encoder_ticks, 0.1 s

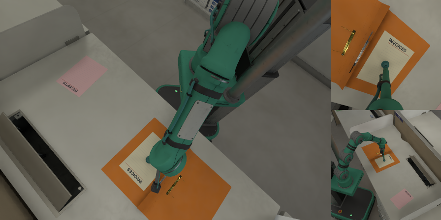R joints -63 32 9 97 -26 52 150, 346 461 -1, 12 -10 -99, 99 -1 12, 40. Torso joints 467. Camera 388 557 782, -15 -39 -91, -99 3 15
1329,2414,2148,3154,1748,2641,3752,40,467

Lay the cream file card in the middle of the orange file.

1340,2382,2150,3178,1753,2626,3738,40,467
